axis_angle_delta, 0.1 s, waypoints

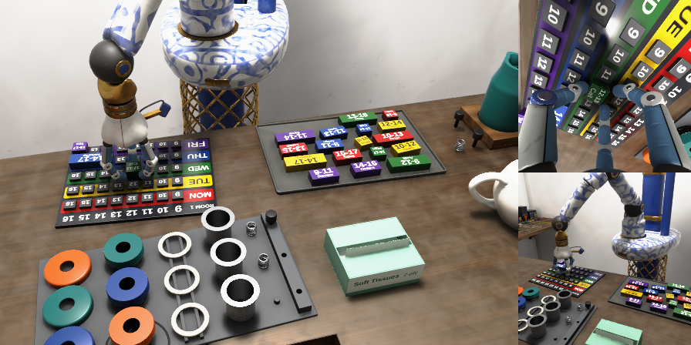R 515 -111 32, -1 -2 -100, 98 18 -1, 38, tips 0 -35 146, 20 11 146, -20 11 147. Base. Camera 1272 171 706, -75 -2 -66, -4 100 1

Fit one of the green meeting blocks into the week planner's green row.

position: -0.1 0.2 1.8; gripper: 3.7; thumb: 0.0 0.1 0.0; index: 0.0 0.0 0.0; middle: 0.0 0.0 0.0
base: 0.0 0.0 0.0
